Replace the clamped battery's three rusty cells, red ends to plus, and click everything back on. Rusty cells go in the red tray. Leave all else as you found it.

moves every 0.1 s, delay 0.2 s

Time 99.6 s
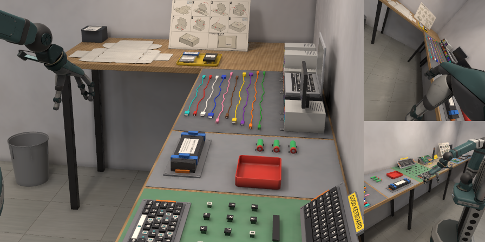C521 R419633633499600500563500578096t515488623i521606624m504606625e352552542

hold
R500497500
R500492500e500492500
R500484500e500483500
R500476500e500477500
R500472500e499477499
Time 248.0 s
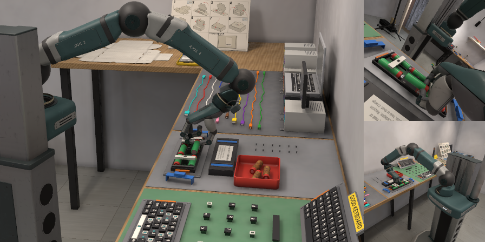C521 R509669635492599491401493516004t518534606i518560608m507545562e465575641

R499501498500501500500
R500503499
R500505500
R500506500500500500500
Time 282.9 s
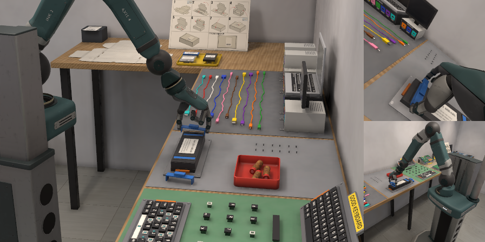C521 R507661651494599513598508484047t515505625i515589626m506545563e428536645

R496502501500500498500
R497503500500500496500
R498505500500500495500
R499506500500500495500
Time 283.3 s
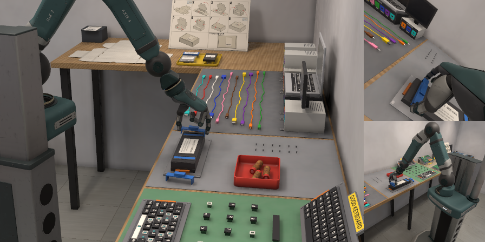C521 R507662651495599513598507483046t514506625i515590626m506545563e428536645

R500506500500500496500t503519499i501479499
R500505500
R500505500
R500505500
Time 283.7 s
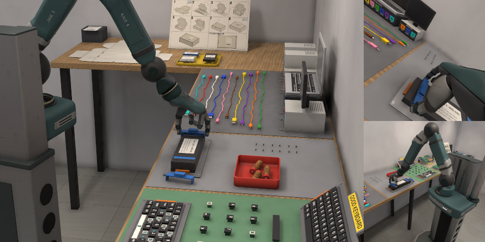C521 R507664651501599513599501483047t515505625i515589626m506545563e430537645

hold
hold
hold
R500499500t500510500i500490500
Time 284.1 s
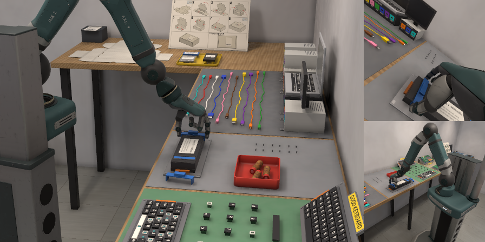C521 R507665651501599514599501483047t516505625i515589626m506545563e431538645

Rt499500500i500499500
R500498500t500498500i500502500
R500498500t500496500i500504500
R500494500t500496500i500504500
R501490500t500497500i500503500
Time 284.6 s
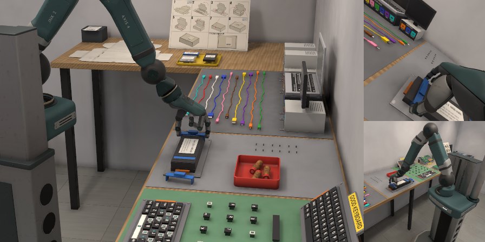C521 R507665651501599514599501483050t515503625i515591625m506545563e431538645

R505484499500500499500t500497500i500502500m500499505
R512482498m500499506
R523487496499499499500i500501500m500501507
R530495494498499500500m500500506
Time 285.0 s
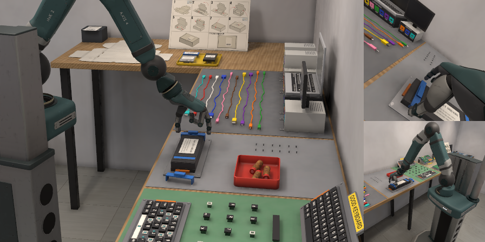C521 R507661651502599513599500483055t515499625i515595625m506544563e428536645

R525505495m500500505
R515511497m500499504
R506514499
R502514500
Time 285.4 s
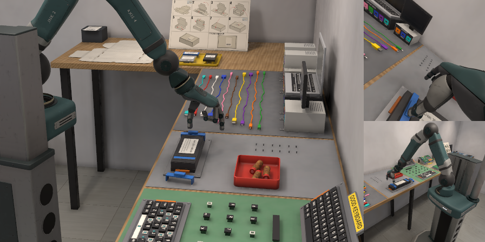C521 R518659649502599512599500484057t515498625i515596625m506544572e433539644

R499518500
R498521500499499499500t500504501
Rt501506501
R495520500t501508501
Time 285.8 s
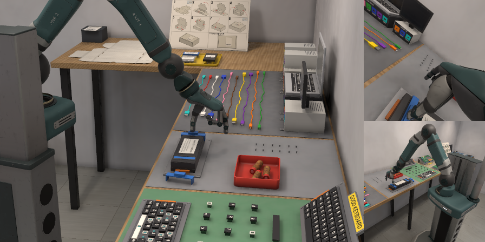C521 R520661649500599512599501484062t515493623i515596625m506543574e436541644

R495519499500500496500t501509501
R495519499t501510502
Rt501509502
Rt501510502
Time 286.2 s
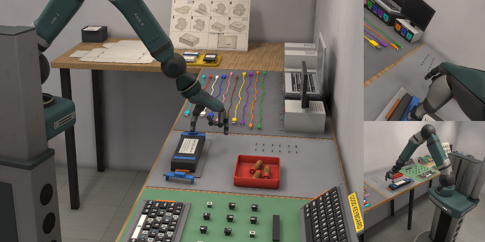C521 R520661649498599512599504484060t515494624i515596625m506543574e436541644

Rt501511502
Rt501512502
R496518499
R496512499t502513502
R497505499
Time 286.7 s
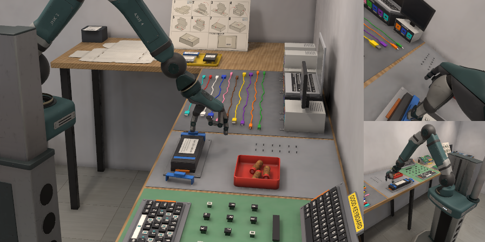C521 R519661649497599512599504484060t515495624i515596625m506543574e436541644

R498496497t502512501
R497489494499500494500
R494489482498501495500t501506500
R488494470496502498500t499494500
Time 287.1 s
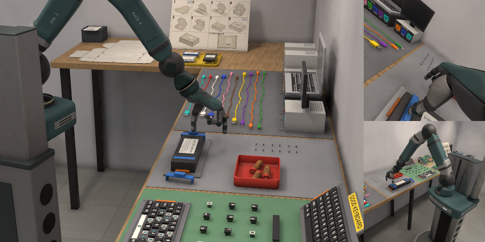C521 R519660649500599511599502485050t516504625i515596625m506543574e434540644

R484498457495503499500t498491499
R482500449494503500500
R480500444493503501500
R480500443493504502500t500498500
